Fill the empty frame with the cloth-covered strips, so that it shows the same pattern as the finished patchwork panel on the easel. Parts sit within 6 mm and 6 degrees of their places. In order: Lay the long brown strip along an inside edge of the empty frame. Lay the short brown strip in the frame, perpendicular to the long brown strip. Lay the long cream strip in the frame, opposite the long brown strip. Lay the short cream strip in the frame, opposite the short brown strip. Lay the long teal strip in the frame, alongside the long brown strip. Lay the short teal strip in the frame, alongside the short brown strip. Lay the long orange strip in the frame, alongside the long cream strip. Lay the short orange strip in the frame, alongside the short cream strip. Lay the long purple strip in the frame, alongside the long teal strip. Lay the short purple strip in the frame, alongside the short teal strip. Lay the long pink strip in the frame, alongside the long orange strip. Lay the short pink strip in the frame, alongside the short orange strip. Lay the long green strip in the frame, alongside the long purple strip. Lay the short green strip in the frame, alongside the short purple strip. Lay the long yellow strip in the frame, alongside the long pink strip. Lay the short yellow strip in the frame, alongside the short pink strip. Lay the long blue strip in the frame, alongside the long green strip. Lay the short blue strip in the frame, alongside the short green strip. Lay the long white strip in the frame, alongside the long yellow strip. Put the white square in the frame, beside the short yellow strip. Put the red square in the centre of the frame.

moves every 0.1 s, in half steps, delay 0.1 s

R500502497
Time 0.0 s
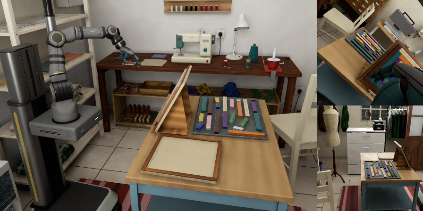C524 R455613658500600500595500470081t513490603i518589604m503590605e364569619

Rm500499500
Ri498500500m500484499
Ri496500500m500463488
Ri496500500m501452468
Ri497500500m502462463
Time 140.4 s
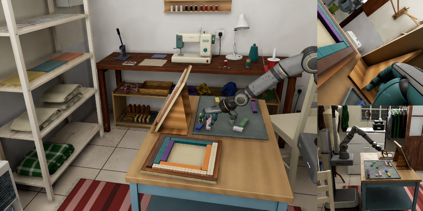C524 R554658556477595521406473522017t513518604i513560605m505536562e643574522

R600502599508500488500
R598504597506500486500
R597506596506500489500
R597508596506500489500
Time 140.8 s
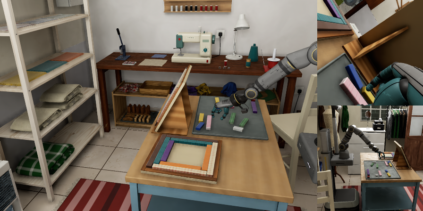C524 R572658572484595526405478521017t513518604i513560605m505536562e654570531

R595510597506500489500
R597510598508500488500
R597510598508502488500
R600508599508502488500
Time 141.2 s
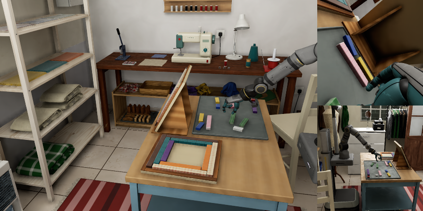C524 R589658588490595529403484520017t513518604i513560605m505536562e666570540

R600506599509502489500e638524549
R599504601509500489500e641534544
R601506603510500490500e640542536
R602508602509500489500e635550531
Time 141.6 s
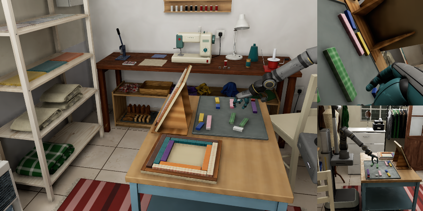C524 R606658603497594533403490520017t513518604i513560605m505536562e683573550

R602512599507502490500
R597516593507502490500
R585522582507502490500
R565530565506500492500
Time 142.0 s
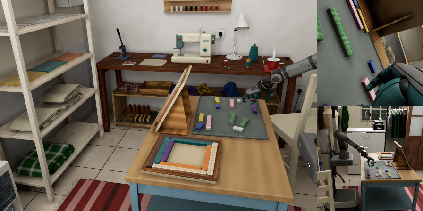C524 R623659619502592538402494520017t513518604i513560605m505536562e698581556

R542534543
R523532525502500496500
hold
hold
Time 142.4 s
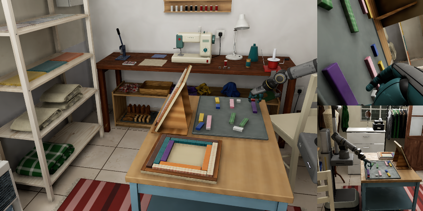C524 R633663627505591540402497519017t513518604i513560605m505536562e704587559

hold
hold
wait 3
R494506497
hold
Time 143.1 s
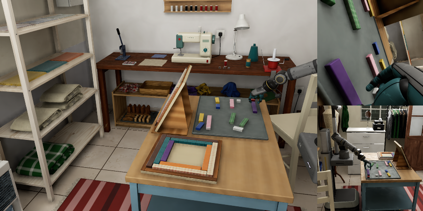C524 R634664628506591541402497519017t513518604i513560605m505536562e704587560

hold
R494508500
hold
hold
R496518501
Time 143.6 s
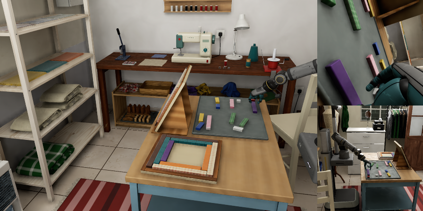C524 R633664628506591541402497519017t513518604i513560605m505536562e704587559

R494528500
R494536500
R494538500
R496534498
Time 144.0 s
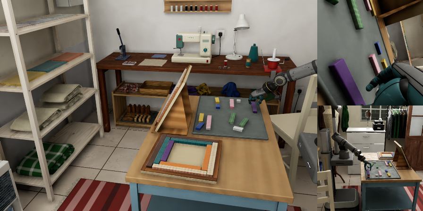C524 R633666628506591541402497519017t513518604i513560605m505536562e703588560

R496528498
R496520498
hold
hold
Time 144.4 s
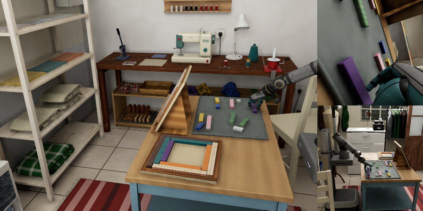C524 R633670628506591541402497519017t513518604i513560605m505536562e701588561

Rt500503500i500497500
Rt500505500i500495500
Rt500505500i500495500
Rt500505500i500495500
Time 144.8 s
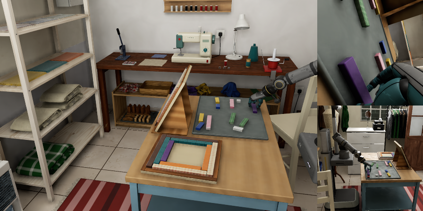C524 R633670628506591541402497519013t513521604i513557605m505536562e701588561

Rt500502499i500497499
Rt500507498i501493498m500500499
Rt501512497i502488496m500500497
Rt501513496i502487496
R496504501m500500497
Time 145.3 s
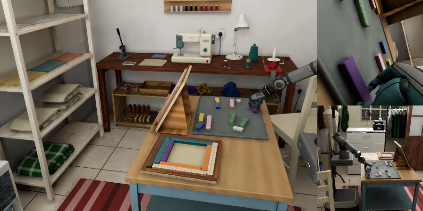C524 R633670628506591541402497519010t513523604i513555605m505536561e701588561

R496494501t501513496m500500497
R494478497
R485458487499494499500t501512497m500500497
R470444471499484496500
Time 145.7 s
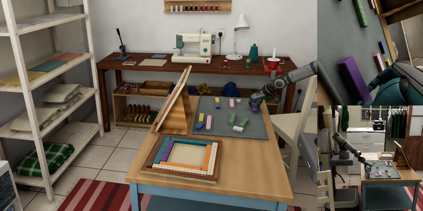C524 R633668628506591541402497519009t513524604i513554605m505536557e702587560

R444448446497474494500
R422460422499464493500m500500498e532502484
R404478406500460492500e514500492
R396490397500458492500
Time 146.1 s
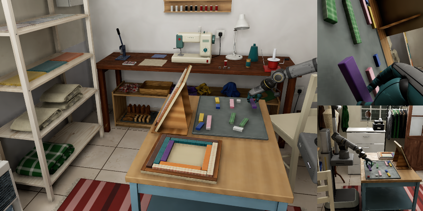C524 R627660621503591541400500508009t513524604i513554605m506536555e704587559

R394500394499458490500
R394504391499458490500m500501499
R394506391500456492500
R394506391500456492500
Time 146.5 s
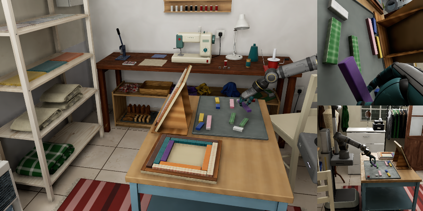C524 R608658602498591541402506482009t513524604i513554605m506537553e695586562

R394504391502456493500
R394504391503458492500
R395504393503458492500
R395504393503456492500e447510511
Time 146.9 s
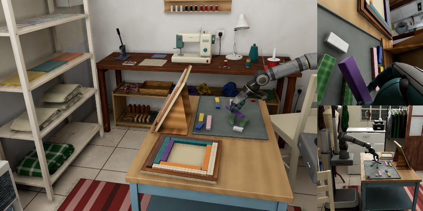C524 R593658586493591542408510461010t513524604i513554605m506537553e686587564

R394504394505456493500e443516509
R392502393505456493500
R392502393505458493500
R392502393504458496500
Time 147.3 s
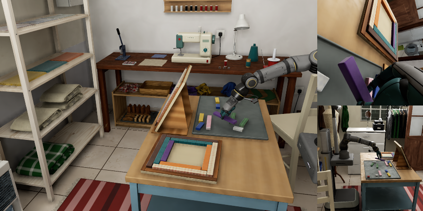C524 R574658567486590542423517439010t513524604i513554605m506537553e667592567

R394502394504458496500
R394502394506456497500
R392502393507456496500
R392502393507458496500e414530463
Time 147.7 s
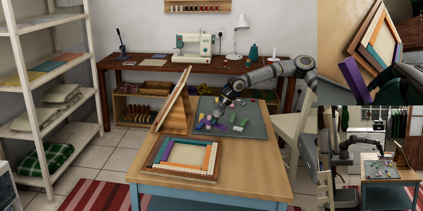C524 R557659549480589540440521423010t513524604i513554605m506537553e649598563

R392504393507458496500
R394506397507458499500
R400510404507462499500
R411514419506468500500
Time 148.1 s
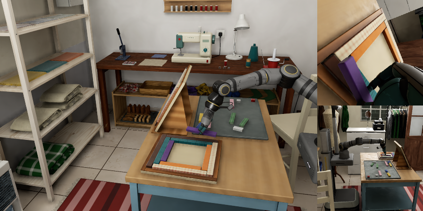C524 R543659534474588538458526413010t513524604i513554605m506537553e635605556

R430518439506476500500
R451520461504482502500
R468516480
R479510492
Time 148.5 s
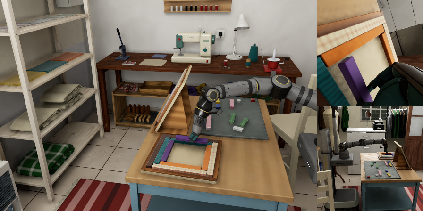C524 R532662523468588537473529408010t513524604i513554605m506537553e624613544

hold
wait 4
R490498504
hold
R491498503
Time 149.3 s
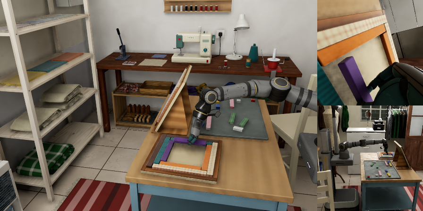C524 R530663522467587537474529408010t513524604i513554605m506537553e622614542

hold
hold
hold
R490506504
R490514504499498499500
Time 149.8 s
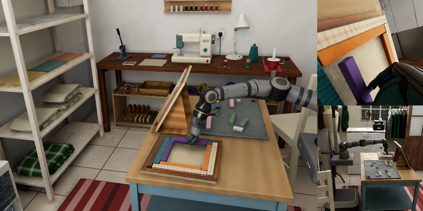C524 R531663522467587537474529408010t513524604i513554605m506537553e623614542

R490522504
R489526502
R489526502
R489522502t501509498i501490498
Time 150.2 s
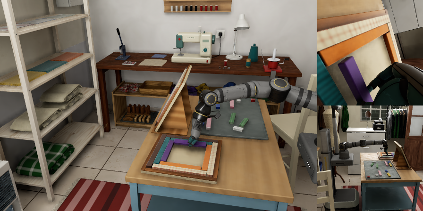C524 R531666522467587536475529408010t513524604i513554605m506537553e622615543

Rt500503499i500497499
Rt500499500i500501500
Rt500499500i500501500
Rt500498500i500502500
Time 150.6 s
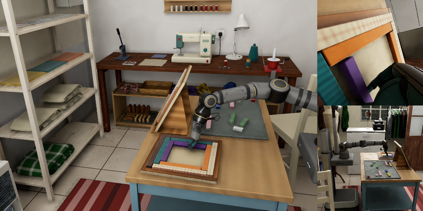C524 R531668522467587536475529408012t513522604i513556605m506537553e622616543

Rt500498500i500502500
Rt500497500i500502500
Rt500498500m500500502
Ri500502500m500500505
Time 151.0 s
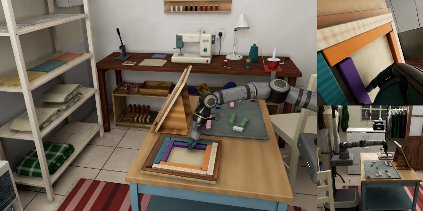C524 R531668522467587536475529408015t513520604i513558605m506537553e622616543

Rt500499500
Rm500500505
R491498503m500500505
R491494505m500499503
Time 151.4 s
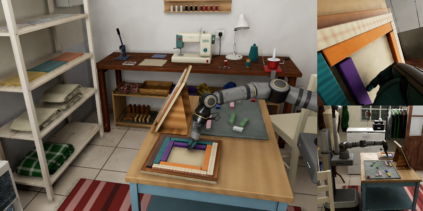C524 R531668522467587536475529408017t513519604i513560605m506537559e622616543

R494494514m500500503
R496496523
R498500527
R495500524
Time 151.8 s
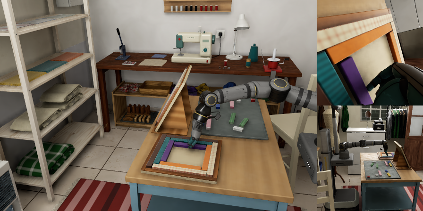C524 R531667524467587536475529408017t513519604i513560605m506537562e623615544

R492502515
hold
hold
hold
R490500504
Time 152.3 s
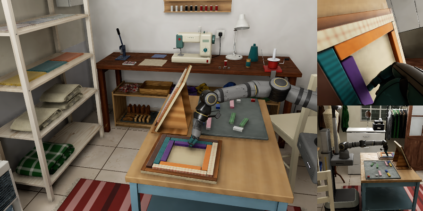C524 R532667526467587536475529407017t513519604i512561605m506537562e624615545

hold
R489500500
R488500492
R486492491499502501500
R487476495499504501500
R494464508496514498500e526458525
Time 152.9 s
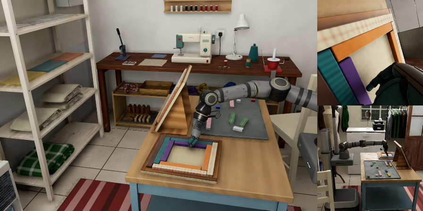C524 R532666525467587536475529408017t513519604i513560605m506537562e624615545

R502458528492526494500e534454534
R510462546488538492500e544450544
R515472557488544492500e550450551
R517482563486546494500e556450554
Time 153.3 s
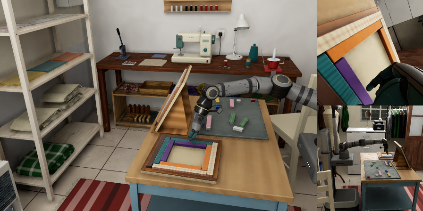C524 R534660529475590536462526411017t513519604i513560605m506537562e625612546

R520488566485548492500
R523492569483548494500
R523496569483548494500
R524498570483548497500
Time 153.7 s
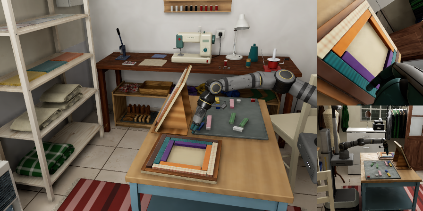C524 R539658539488593534441520422017t513519604i513560605m506537562e630608552

R523500569485548498500
R524500570483548499500
R524502570483548499500
R523500572483548499500
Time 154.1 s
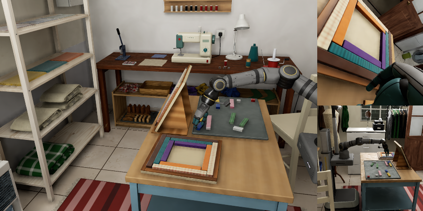C524 R544658550497596528422515439017t513519604i513560605m506537562e637605557

R526502572483548502500e571460535
R526502572484548504500e574460533
R526502572484548504500
R527504570484548504500
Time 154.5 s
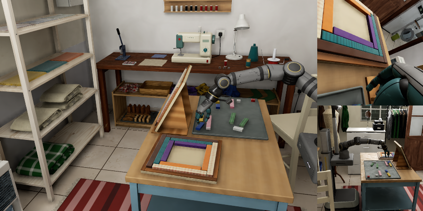C524 R550658560502598519408509461017t513519604i513560605m506537562e644602562

R527504570484548506500
R527506570486548508500
R527508570486548508500
R527512570486546508500
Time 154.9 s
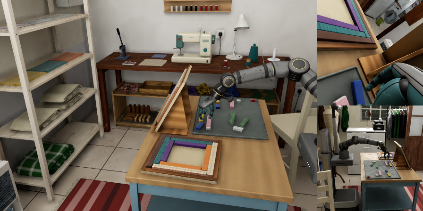C524 R555659571502600510401504487017t513519604i513560605m506537562e650598564

R526516569487546509500
R523522560488542508500
R518526549491536508500
R510524532494526505500
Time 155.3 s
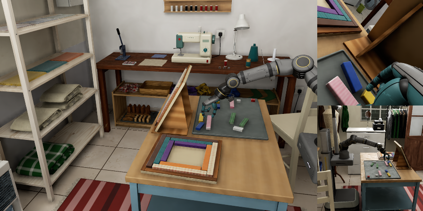C524 R560661581499600502401499511017t513519604i513560605m506537562e655595565

hold
hold
hold
hold
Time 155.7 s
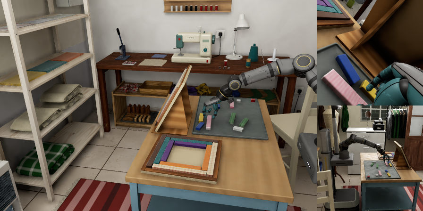C524 R561664583498600501402497520017t513519604i513560605m506537562e656594565

hold
hold
R493502504
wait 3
R493514501
R492526500
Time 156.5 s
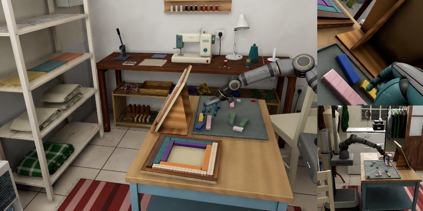C524 R561664583498600501402498520017t513519604i513560605m506537562e656594565

R492534500
R493534501499500501500
R494528503
R496522504e528486504
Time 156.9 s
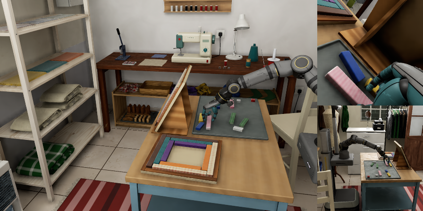C524 R561668583498600500402497520017t513519604i513560605m506537562e655595565

R494514503e528484504
hold
hold
Rt500502500i500497500
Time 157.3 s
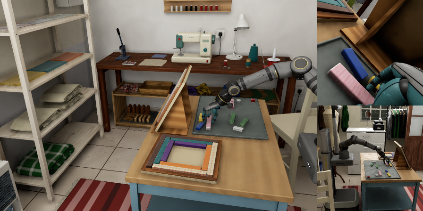C524 R561670583497600500402497520017t513519604i513560605m506537562e655597566

Rt500504500i500495500
Ri500495500
Rt500504500i500495500
Rt500503500
hold
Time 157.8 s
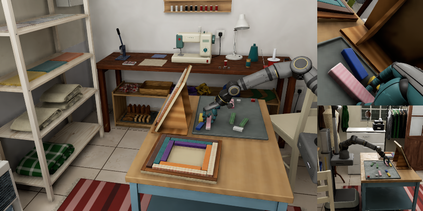C524 R561670583497600500402497520011t513522604i512556606m506537562e655597566

Rt501507498i502492497m500500498
Rt501512497i502487496m500500497
Ri502487496
R494490503t501513496m500500497
R494474500m500500497
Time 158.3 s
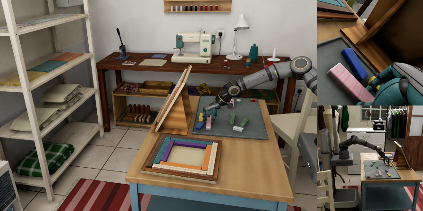C524 R561670583497600500402497520010t513523604i513554605m506537560e655597566

R491454487500500497500i502488496
R484442468499500496500m500500497
R473444432497502491500
R464456402496502487500
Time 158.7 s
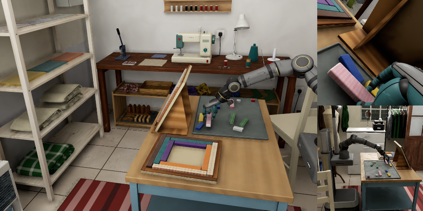C524 R560664581498600500402498520010t513523604i513554605m506537557e655594564

R457474377496502484500m500500498
R453486367496502484500e474454440
R451494362498502486500e473462441
R451498362496504487500m500501498e470472441
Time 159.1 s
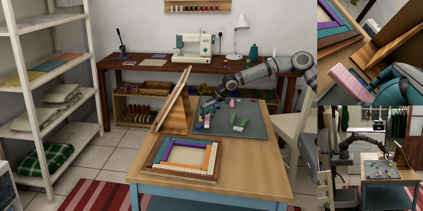C524 R554659561507600498403507521010t513523604i513554605m506537554e646589554

R452498359496504487500e467478441
R452500359495504486500
R452500359495502486500
R452502359495502486500
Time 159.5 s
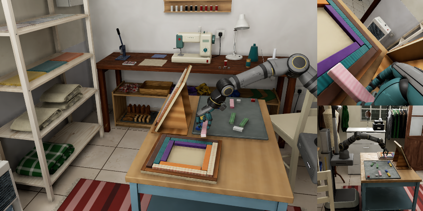C524 R548658541514599497404514523010t513523604i513554605m506538552e638590547

R450504361496502487500
R450508364496502487500
R452510375498502489500
R457516392496502490500
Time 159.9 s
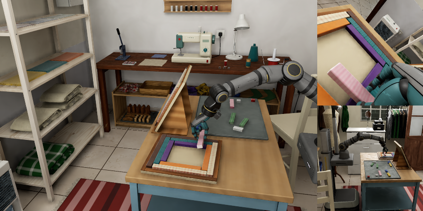C524 R541659518521597494406522524010t513523604i513554605m506538552e627595535

R466520419497502491500
R475522447
R481516471
hold
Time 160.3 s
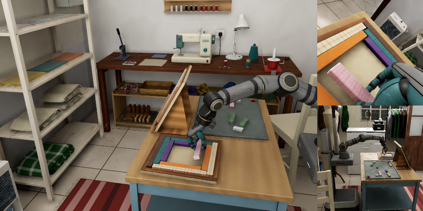C524 R537661503527596493407528525010t513523604i513554605m506538552e620603525

R487504495
hold
hold
hold
hold
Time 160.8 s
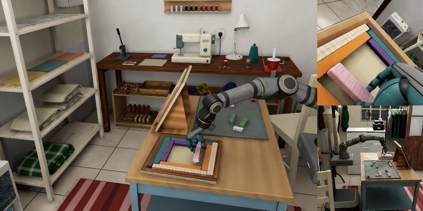C524 R536663502527596493407528525010t513523604i513554605m506538552e620604523

hold
R493500501
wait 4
R492508500499502499500
R492514500500502497500
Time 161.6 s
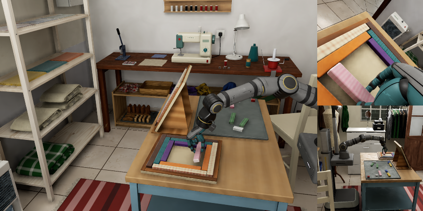C524 R537663502527596493407528525010t513523604i513554605m506538552e620603524

R492522500
R490526501e512478516
R490526501
R490522501t502510498i501491498
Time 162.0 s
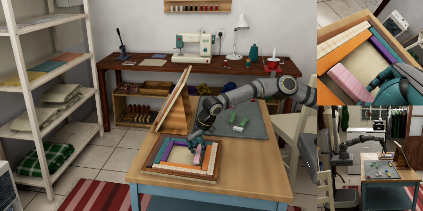C524 R537665502528596492408529526010t513523604i513554605m506538552e619605523

Rt500503499i500497499
Rt500499500i500501500
Ri500501500
R489502500t500498500i501502500
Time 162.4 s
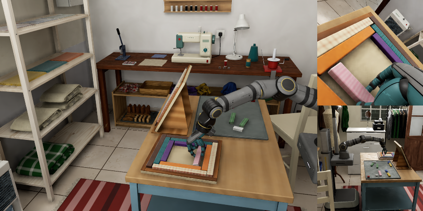C524 R537668502528596493408529526012t513522604i513555605m506538552e619606524

Rt500498500i500502500
Rt500497500i500502500
Rt500498500i500502500m500499502
Ri500502500m500499505
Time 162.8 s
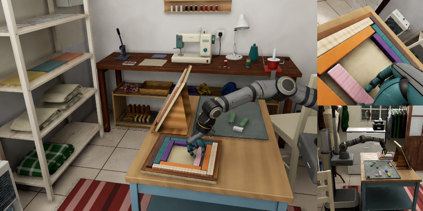C524 R537668502528596493408529526016t513520604i513558605m506538552e619606524

R492496500
R496494498m500500505
R504494496i500501500m500500505
R513496493
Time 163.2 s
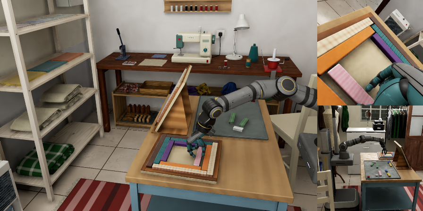C524 R537667502528596493408529526016t513519604i513559605m506537557e619606524

R516498494m499500503
R514500495
hold
hold
